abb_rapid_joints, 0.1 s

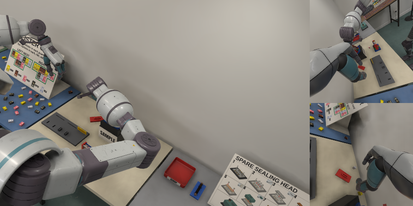R joints 78 20 -81 92 39 -60 24, 738 127 150, 20 -14 -97, 67 75 3, 38, tips 22 18 143, 22 99 145, 9 54 92. L joints 92 69 -80 102 118 -70 -57, 603 317 317, -1 -1 -100, -9 100 -1, 17, tips 22 -32 153, 23 -84 155, 9 -55 93. Torso joints 547. Base. Camera -224 -643 1274, 69 30 -66, 53 -83 17
T_ROB_R: MoveAbsJ [77.8,20.4,-81.3,91.5,39.5,-59.5,24.3], vmax, fine, tool0;
T_ROB_R: g_MoveTo 38.0;
T_ROB_R: Set_thumb [22.1,18.0,143.3];
T_ROB_R: Set_index [22.2,98.9,144.7];
T_ROB_R: Set_middle [8.9,53.9,92.4];
T_ROB_L: MoveAbsJ [91.5,68.8,-79.7,101.9,118.0,-69.7,-57.2], vmax, fine, tool0;
T_ROB_L: g_MoveTo 16.5;
T_ROB_L: Set_thumb [21.6,-32.3,153.5];
T_ROB_L: Set_index [22.7,-83.7,154.7];
T_ROB_L: Set_middle [8.9,-54.7,92.6];
Set_torso [546.8];
Set_base [0.0,0.0,0.0];

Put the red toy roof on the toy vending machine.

T_ROB_R: MoveAbsJ [75.5,19.6,-82.3,89.3,35.9,-56.9,25.2], vmax, fine, tool0;
T_ROB_R: g_MoveTo 38.1;
T_ROB_R: Set_thumb [22.0,17.1,144.1];
T_ROB_R: Set_index [21.9,98.9,144.6];
T_ROB_R: Set_middle [8.8,53.9,92.5];
T_ROB_L: MoveAbsJ [92.3,70.8,-79.4,100.5,116.2,-68.2,-52.4], vmax, fine, tool0;
T_ROB_L: g_MoveTo 16.2;
T_ROB_L: Set_thumb [21.5,-32.3,153.4];
T_ROB_L: Set_index [22.8,-83.5,154.8];
T_ROB_L: Set_middle [8.8,-54.8,92.5];
Set_base [-0.1,0.1,0.0];
